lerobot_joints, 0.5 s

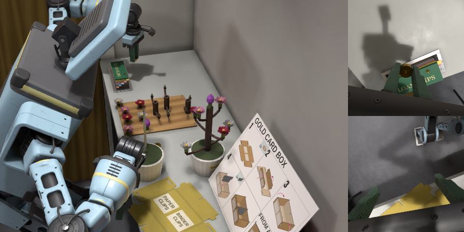R joints 92 74 -57 144 100 -103 70, 289 -296 79, -20 0 -98, 0 100 0, 110. L joints 93 106 -60 119 97 -87 167, 330 532 108, 0 1 -100, -47 -88 -1, 23. Torso joints 326. Base. Camera 390 -1347 1183, 5 80 -60, 100 -6 0
{"right_j1.pos": 92.5, "right_j2.pos": 74.0, "right_j3.pos": -56.6, "right_j4.pos": 143.7, "right_j5.pos": 99.8, "right_j6.pos": -103.2, "right_j7.pos": 69.6, "right_grip.pos": 100, "left_j1.pos": 93.1, "left_j2.pos": 106.4, "left_j3.pos": -60.1, "left_j4.pos": 118.9, "left_j5.pos": 97.4, "left_j6.pos": -87.5, "left_j7.pos": 166.7, "left_grip.pos": 21, "t1.pos": 326.4, "forward.pos": 0.0, "left.pos": 0.0, "turn_left.pos": 0.0}

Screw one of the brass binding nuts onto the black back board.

{"right_j1.pos": 92.4, "right_j2.pos": 73.9, "right_j3.pos": -56.7, "right_j4.pos": 143.7, "right_j5.pos": 99.6, "right_j6.pos": -103.1, "right_j7.pos": 69.5, "right_grip.pos": 100, "left_j1.pos": 95.4, "left_j2.pos": 119.0, "left_j3.pos": -67.6, "left_j4.pos": 119.9, "left_j5.pos": 100.0, "left_j6.pos": -81.9, "left_j7.pos": 164.2, "left_grip.pos": 14, "t1.pos": 327.3, "forward.pos": 0.0, "left.pos": 0.0, "turn_left.pos": 0.0}
